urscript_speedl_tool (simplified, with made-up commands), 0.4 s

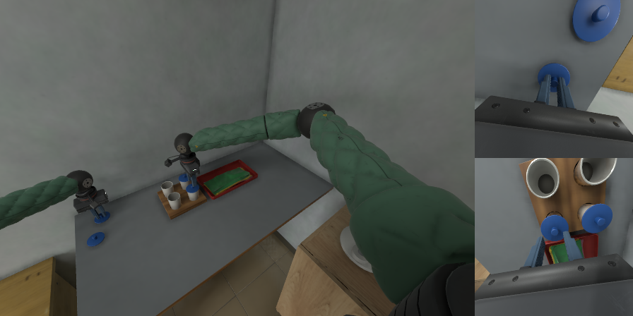R -211 614 664, 0 100 0, -58 0 81, 37. L -622 721 551, 0 100 0, -81 0 -58, 14. Base. Camera 745, 0 58 81, 100 -1 0

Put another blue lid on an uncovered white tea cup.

right: speedl(in_tool([-0.087, -0.083, -0.036, 0.00, 0.00, 0.00]), a=5)
right: rq_move(114)
left: speedl(in_tool([0.000, 0.000, 0.000, 0.00, 0.00, 0.00]), a=5)
left: rq_move(233)
set_base([0.000, 0.000, 0.000])
